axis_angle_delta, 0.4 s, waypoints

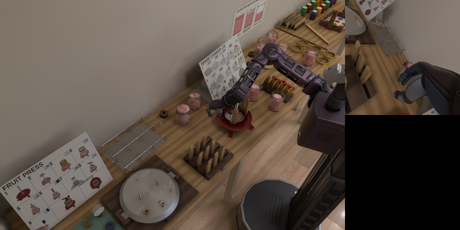R 538 -8 198, -1 -2 -100, 100 2 -1, 20, tips 12 23 104, 20 55 106, 6 55 105, -8 33 56, -18 33 50. Base. Camera 341 1029 1331, 26 -62 -74, -92 -39 0

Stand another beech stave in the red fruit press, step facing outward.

position: 1.5 8.9 -3.1; rotation: 0.04 -0.04 -1.00 23.4; gripper: 2.1; thumb: 0.0 0.0 0.0; index: 0.0 0.0 0.0; middle: 0.0 0.0 0.0; ring: 0.0 0.0 0.0; little: 0.0 0.0 0.0
base: 0.0 0.0 0.0
